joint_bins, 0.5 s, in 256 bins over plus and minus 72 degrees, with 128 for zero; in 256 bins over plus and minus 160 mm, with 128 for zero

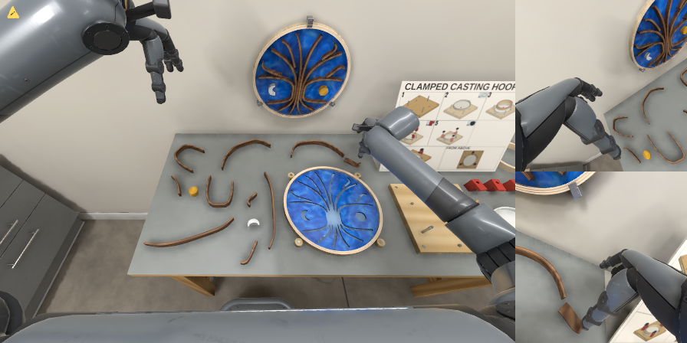R joints 20 53 -27 94 24 -61 52, 646 -386 72, 8 -2 -100, 94 -32 8, 69, tips 17 -12 122, 29 104 124, 6 44 77, -13 40 66. L joints 57 70 -29 129 67 -96 62, 537 180 375, 0 0 -100, -100 0 0, 96, tips 17 13 122, 29 -106 123, 6 -107 125, -18 -107 121. Torso joints 744. Base. Camera 124 -1 609, 59 -1 -81, -2 -100 0

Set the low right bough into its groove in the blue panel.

125 126 130 132 122 119 138 138 128 137 129 127 115 127 128 127 127 128 128 128 128 128 128 128 128 128 128 255 128 128 128 128 128 128 128 128 128 128 128 128 128 128 128 128
